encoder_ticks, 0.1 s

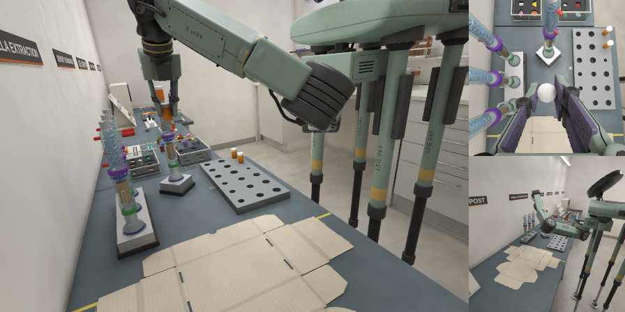R joints -51 104 57 94 55 100 32, 675 -73 1106, -1 -43 -90, -100 0 1, 23. Torso joints 608. Base. Camera 758 586 1200, -34 -87 -36, -91 40 -8
1464,3235,2696,3114,2674,3189,2418,23,608,0,0,2048

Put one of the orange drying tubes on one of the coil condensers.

1483,3283,2716,2996,2703,3197,2397,20,608,0,0,2048
